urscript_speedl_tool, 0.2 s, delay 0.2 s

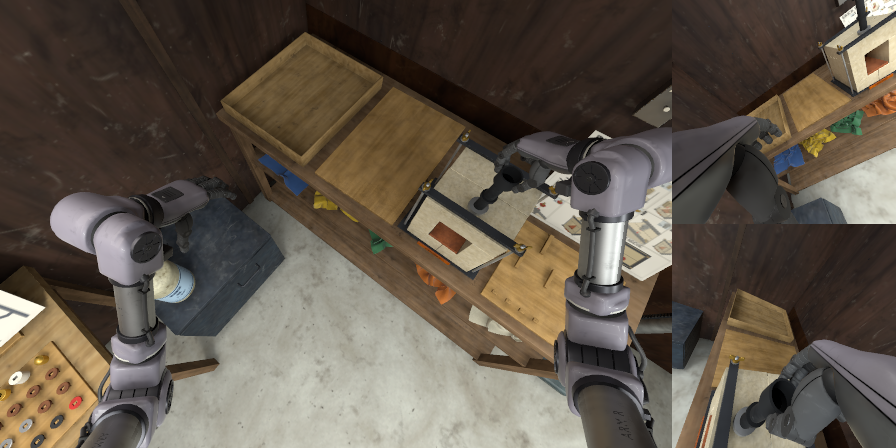R 361 528 313, -2 100 -2, -36 1 93, 37, tips 15 20 124, 23 73 125, 5 71 125, -12 43 55, -28 40 51. L -271 573 234, 0 100 0, -50 0 -87, 96, tips 15 25 117, 27 -118 116, 5 -119 117, -17 -119 114, -42 -113 95. Base. Head 0 68. Camera 934, 0 93 37, 100 0 0

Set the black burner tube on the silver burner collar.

speedl(in_tool([-0.004, 0.005, 0.080, 0.00, 0.00, 0.00]), a=5) # right
rq_move(196) # right
set_thumb([0.000, 0.000, 0.000]) # right
set_index([0.000, 0.000, 0.000]) # right
set_middle([0.000, 0.000, 0.000]) # right
set_ring([0.000, 0.000, 0.000]) # right
set_little([0.000, 0.000, 0.000]) # right
speedl(in_tool([0.000, 0.000, 0.000, 0.00, 0.00, 0.00]), a=5) # left
rq_move(0) # left
set_thumb([0.000, 0.000, 0.000]) # left
set_index([0.000, 0.000, 0.000]) # left
set_middle([0.000, 0.000, 0.000]) # left
set_ring([0.000, 0.000, 0.000]) # left
set_little([0.000, 0.000, 0.000]) # left
set_base([0.000, 0.000, 0.00])
set_head([0.00, 0.00])
